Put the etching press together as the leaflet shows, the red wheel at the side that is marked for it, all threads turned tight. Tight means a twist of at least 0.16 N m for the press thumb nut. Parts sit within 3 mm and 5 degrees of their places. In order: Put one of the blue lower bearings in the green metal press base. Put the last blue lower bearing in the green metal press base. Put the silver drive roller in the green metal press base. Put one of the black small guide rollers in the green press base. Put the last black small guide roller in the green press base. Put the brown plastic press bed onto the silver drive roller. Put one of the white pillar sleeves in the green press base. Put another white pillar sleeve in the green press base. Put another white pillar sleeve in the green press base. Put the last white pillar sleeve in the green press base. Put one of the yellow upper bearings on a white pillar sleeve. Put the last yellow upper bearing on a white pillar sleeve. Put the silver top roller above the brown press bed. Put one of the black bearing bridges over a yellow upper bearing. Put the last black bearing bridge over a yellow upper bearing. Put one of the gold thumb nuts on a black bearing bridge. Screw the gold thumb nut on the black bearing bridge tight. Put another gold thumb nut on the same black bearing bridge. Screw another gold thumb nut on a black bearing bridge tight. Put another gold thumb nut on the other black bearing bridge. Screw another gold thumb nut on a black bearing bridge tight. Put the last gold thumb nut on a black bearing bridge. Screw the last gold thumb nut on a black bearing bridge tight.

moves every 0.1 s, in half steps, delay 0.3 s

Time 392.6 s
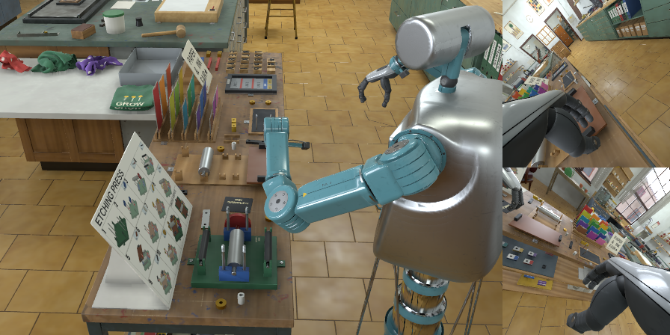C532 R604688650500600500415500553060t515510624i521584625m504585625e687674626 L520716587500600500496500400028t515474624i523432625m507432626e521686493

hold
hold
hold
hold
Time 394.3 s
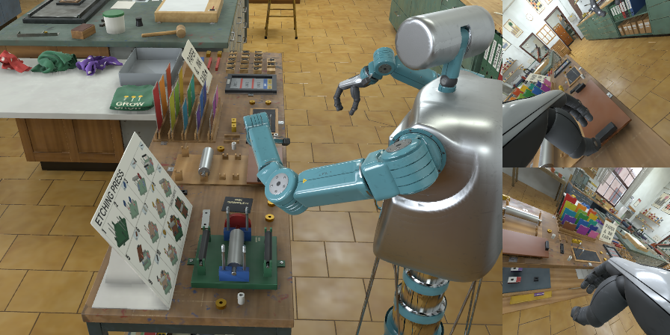C532 R578696650492599492434501575035t515521624i521571625m504572625e669675637 L507718596500600500496500400032t515477624i524430625m507430626e521680503

R378540497494538518500t499491502i500506502
R380542498495540516500i500509502
R380542498495540516500
R379540496497538517500
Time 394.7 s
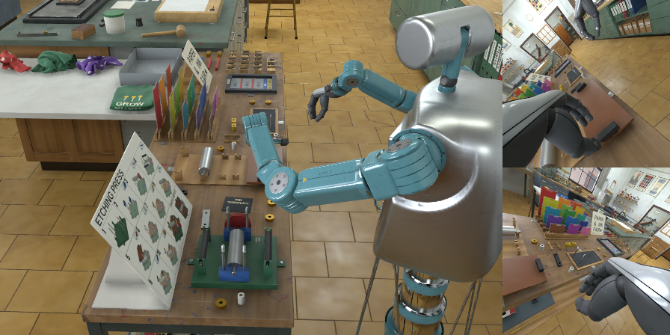C532 R552705650479597489457501590017t516534622i521564624m504569624e643687634 L506718596500600500496500400032t515477624i524430625m507430626e521679504

R385538497500536516500
R395538496500534516500
R414532496499528513500
R438524495501520510500e442478472
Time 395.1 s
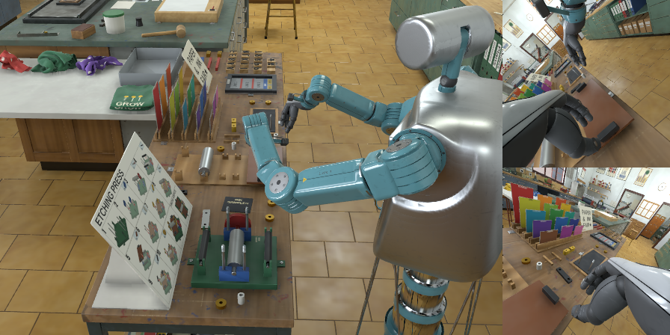C532 R526713650466594494484501599032t515523625i521570625m504570625e618693624 L506718596500600500496500400032t515477624i524430625m507430626e521679504

R463514499501514505500e468480491
R486506501
L500500500
hold
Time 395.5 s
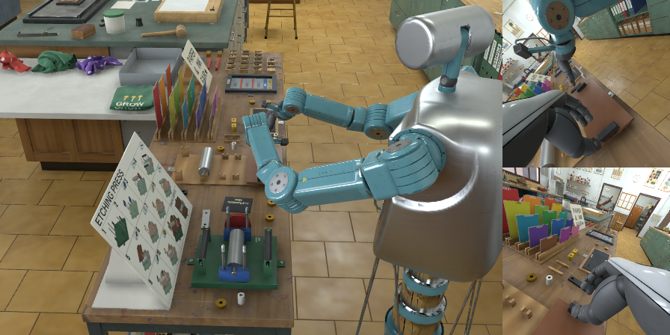C532 R510719650459591501502500600032t515523625i521570625m504570625e602690615 L506718596500600500496500400032t515477624i524430625m507430626e521679504

hold
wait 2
R507512497 L507512500
R515524495499498502500 L512526500
R518536497 L516538500
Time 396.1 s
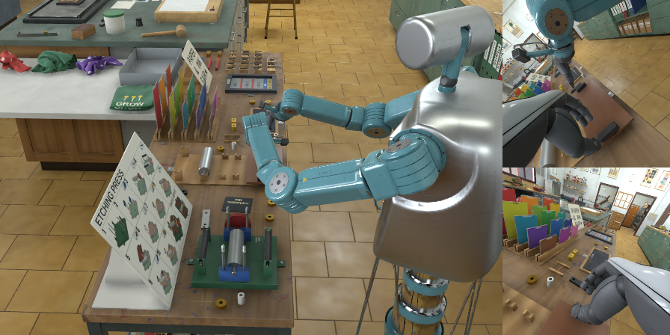C532 R509719650458591502504500600032t515523625i521570625m504570625e600688615 L506718596500600500496500400032t515477624i524430625m507430626e521679504

R517542499t500505499i500498500m500498500 L519544500t500497500i500503500m500504500
R512542500t500507499i500496500m500496500 L513542498t500495500i500505500m500506500
R504534500t500506500i500496500 L504534500i500505500m500506500
R500518500i500496500m500496500 L500518500t500496500i500505500m500506499
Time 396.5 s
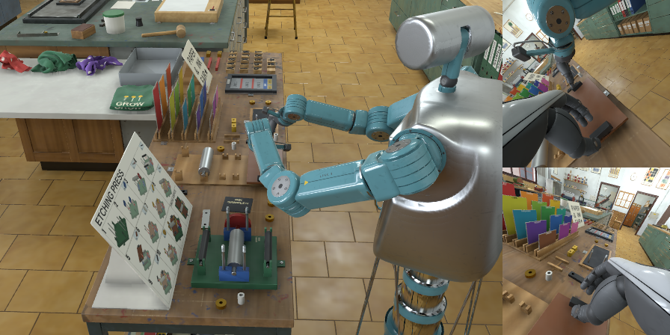C532 R511725649457590501503500600032t515523625i521570625m504570625e603691614 L509724596500600500496500400032t515477624i524430625m507430626e523682503

Rt500503500i500496500m500496500 L500506500t500496500i500505500m500506499
Rt500504500i500496500m500496500 Lt500496500i500505500m500506500
Rt500504500i500496500m500496500 Lt500496500i500506500m500505500
Rt500504500i500496500m500496500 Lt500496500i500506500m500499500
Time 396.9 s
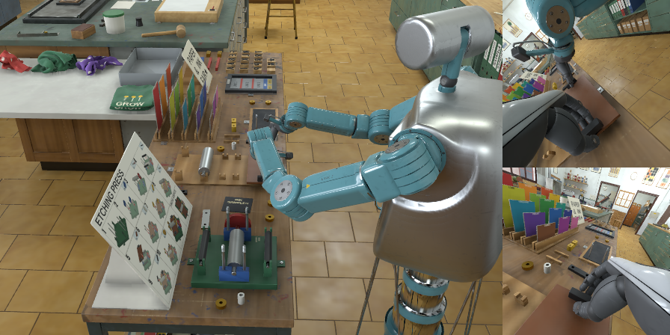C532 R512730649457590501503500600021t515530624i521565625m504565625e605694613 L510730596500600500496500400019t515471624i524436626m507438625e525685503

Rt500499500i500496500m500496500 Lt500496500i500506500
Rt500499500i500495500m500496500 Lt500498499i500503499m500503499
Ri500495500m500496500 Lt501490497i499506497m499508498
Rt500501500i500499500m500501500 Lt502482494i498509496m499511496
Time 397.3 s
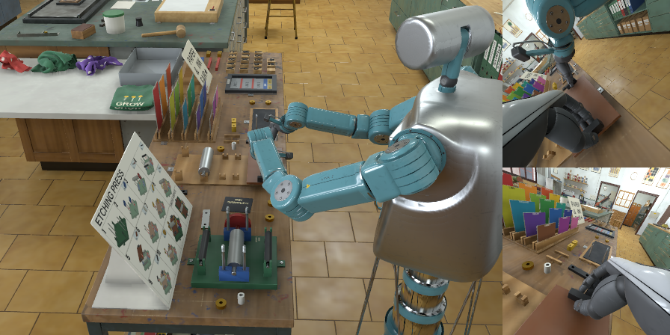C532 R512730649457590501503500600012t515533625i521560625m504560625e605694613 L510730596500600500496500400011t515467624i524442626m507440626e525685503

Rt501510497i500497498m500499499 Lt502479493i498510496m499509496
Rt502518494i499492496m500496498 Lt502479492i498510496m499509496
Rt502522492i499488495m500494497
Rt502520493
Lm500510496
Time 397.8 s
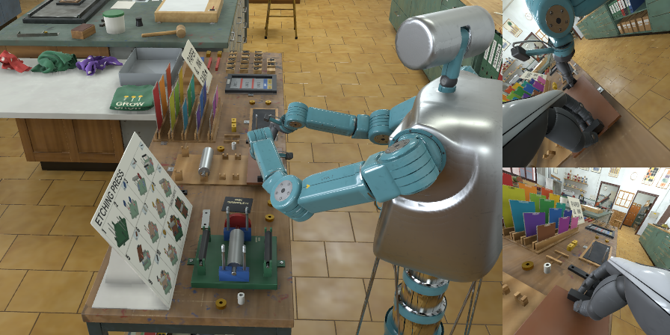C532 R512730649457590501503500600010t515533624i521557625m504558625e605694613 L510730596500600500496500400008t515466624i524443625m506443625e525685503

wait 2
R500480500 L500480500
R498458499 L501456498
R493426491500496500500 L502426489500496500500
R484404479500490500500 L502406478500490500500
R469392458500482500500e471464510 L502394457500480500500
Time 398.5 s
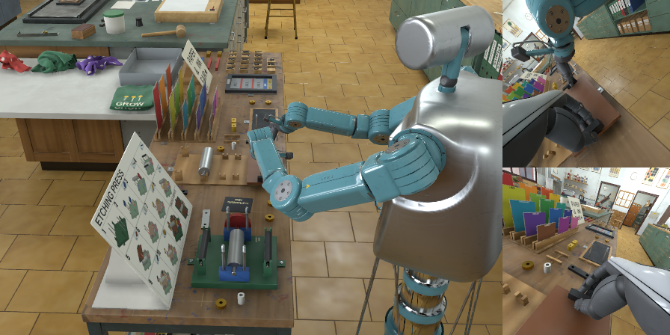C532 R512729649458591501503500600008t515534624i521557625m504557624e605694613 L510729596500600500496500400008t515466624i524443625m506443625e524685503

R455392438500474500500e460458504 L502394438498474499500
R449402425500470500500e456458495 L504404430498470499500
R451414426500470500500e455460490 L505418433498472499500
R461434440500476500500e465466488 L504436446500478500500
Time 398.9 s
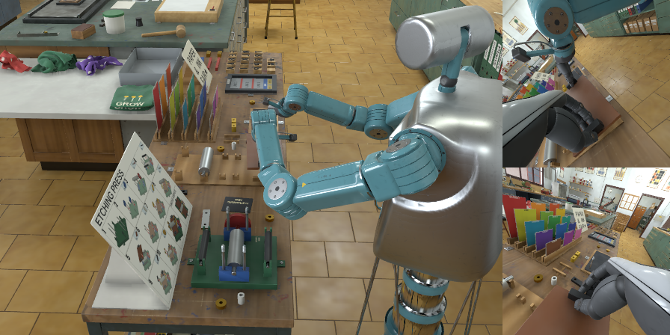C532 R509711645458591498496500600008t515534624i521557625m504557624e601689615 L510710591499600501504501400008t515465624i524443625m506443626e519681498

R473454459500482500500 L503456464500484500500
R485476477 L504478481498492499500
L501492494
hold
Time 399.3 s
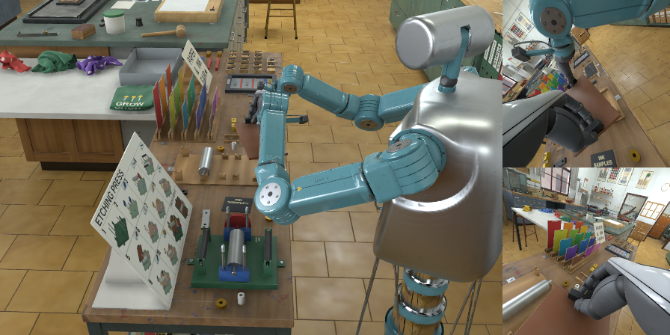C532 R499693630459591490476500597008t515534624i521557625m504557624e592681614 L511693578499600501524501403008t515465624i524443625m506443626e514677490

hold
hold
B501498505
Lt502481493i497511496m499511494 B501494513
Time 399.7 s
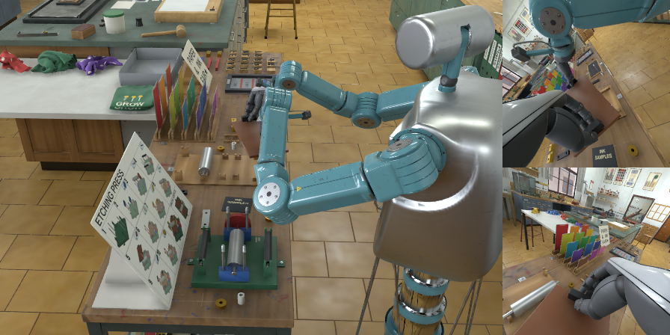C532 R497690627459591488472500596008t515534624i521557625m504557624e590679613 L511690575500600500527500404008t515465624i524443625m506443626e514676489

B502490523
B504486532
B505482540
B505479548
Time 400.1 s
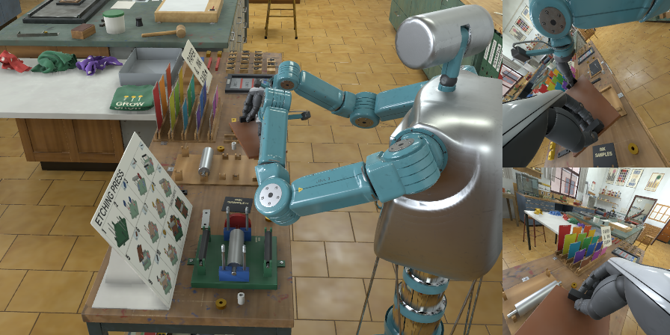C532 R495690625460591487470500595008t515534624i521557625m504557624e589679613 L510690574500600500530500404008t515466624i524443625m506443625e515676488

B506476555
B507473561
B508471567
B509469572
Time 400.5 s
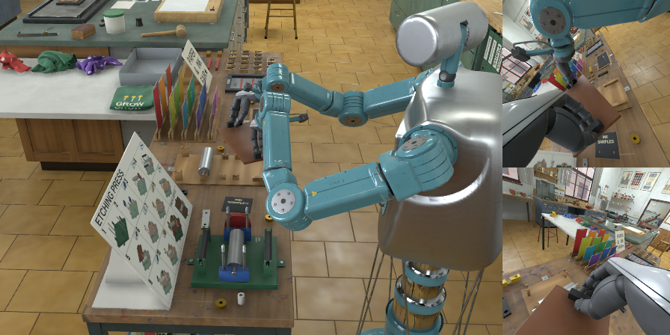C532 R484690615462591482458500591008t515534624i521557625m504557624e580679616 L506690567500600500542500409007t515466624i523443625m506443625e521676483

B510467576
B510466578
B510466579
B510466579
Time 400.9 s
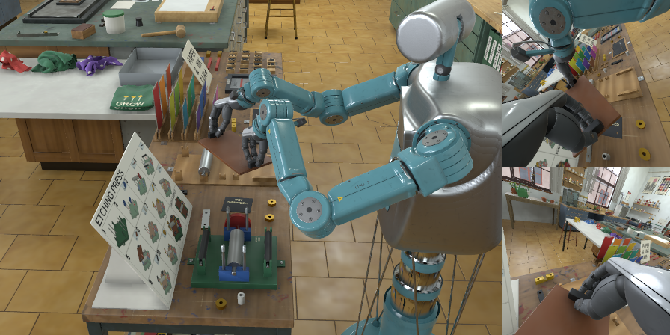C532 R469690597466591474439500580008t515534624i521557625m504557624e563679618 L501690554500600500560500420007t515466624i523443625m506443625e533676475

B510466579
B510467577
B510468574
B509469570
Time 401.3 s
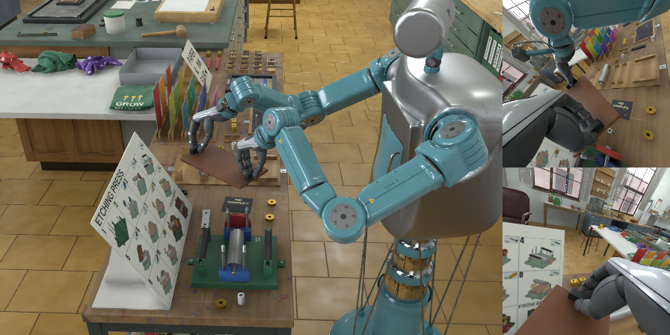C532 R458690573474591467422500562008t515534624i521557625m504557624e544679616 L499690539500600500578500437007t515466624i523443625m506443625e549677470

B508472566
B507475560
B506477552
B505480545
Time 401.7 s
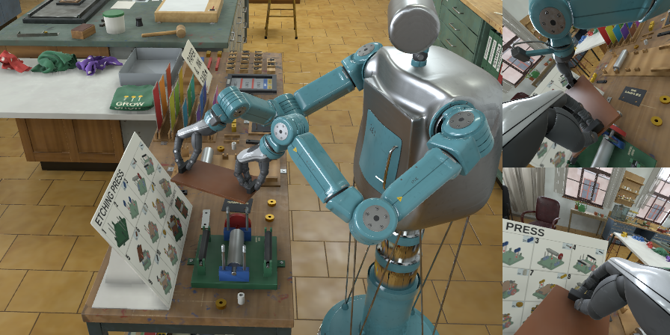C532 R452690549482591462410500543008t515534624i521557625m504557624e526679610 L499690525500600500590500456007t515466624i523443625m506443625e564677469

B504484537
L502500500500498500500 B503488528
B502492519
B501495510
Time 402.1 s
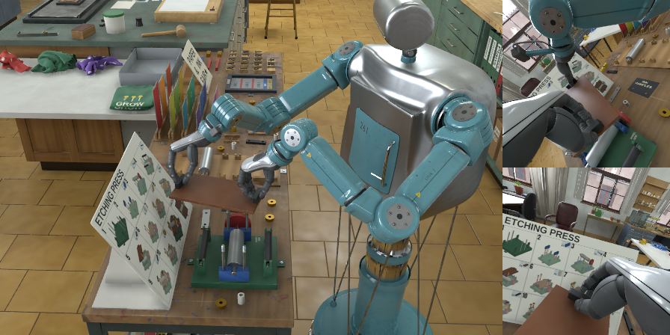C532 R451690532488591460404500529008t515534624i521557625m504557624e514679603 L502690515500600500596500471007t515466624i523443625m506443625e576677470

L500498500
hold
hold
hold
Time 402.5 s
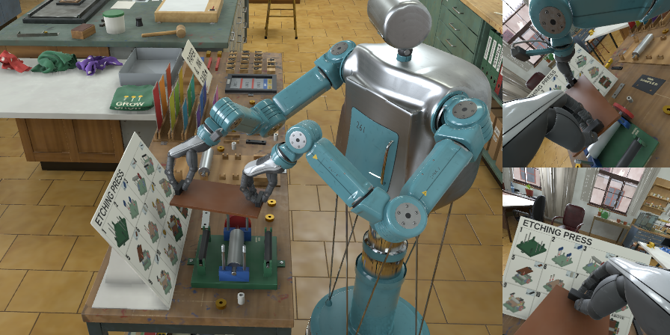C532 R452690526490591459403500524008t515534624i521557625m504557624e510679600 L503690512500600500597500476007t515466624i523443625m506443625e580677472

R510492482500494500500 L512492494500494500500
R521486460500486500500 L528486486500486500500
R537480433500476500500 L546482475500476500500
R547488419500472500500 L556490471500472500500
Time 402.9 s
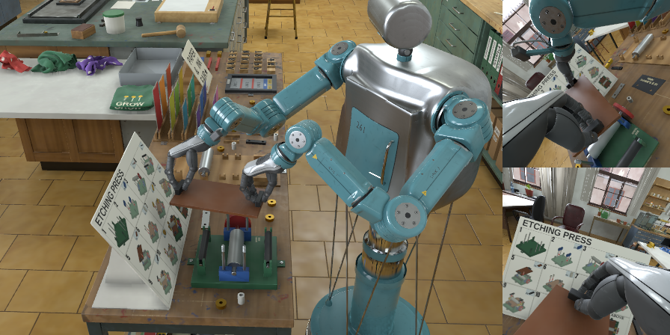C532 R452690526490591459403500524008t515534624i521557625m504557624e510679600 L503690512500600500597500477007t515466624i523443625m506443625e580677472

R537536439500478500500 L542536477500478500500
R520588468500488500500 L522588488500488498500
R506612490 L506610498
R500602498e518538516 L502602500
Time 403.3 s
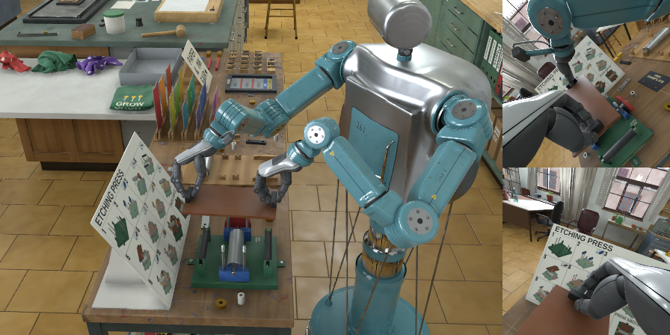C532 R460688512497591458400500507008t515534624i521557625m504558624e512676593 L513688507499600500600501493007t515466624i523443625m506443625e585678468

R500578500e512526514 L502578500
R500552502e510518508 L502552500
R500526502e506508504 L500526500
hold
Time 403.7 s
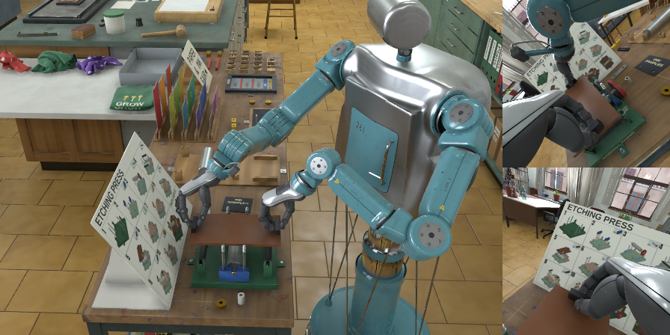C532 R462710509499591458400500504008t515534624i521557625m504558624e517684593 L515710507500600500600500496007t515466624i523443625m506443625e595687468

hold
hold
Rt501519492
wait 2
R500508500 L500510500t501480493i499510497
R498518500500498500500 L500518500500498500500
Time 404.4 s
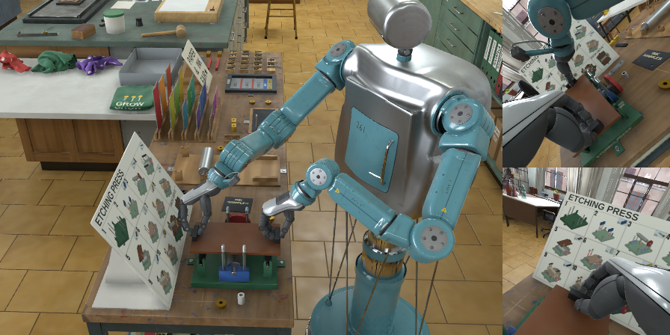C532 R462715509498591458400500504008t515535624i521557625m504558624e518686594 L515715507500600500600500496008t515466624i523443625m506443625e598690469

R498520500 L500520500
R500514500 L500516502
R500508500 L500510502
hold
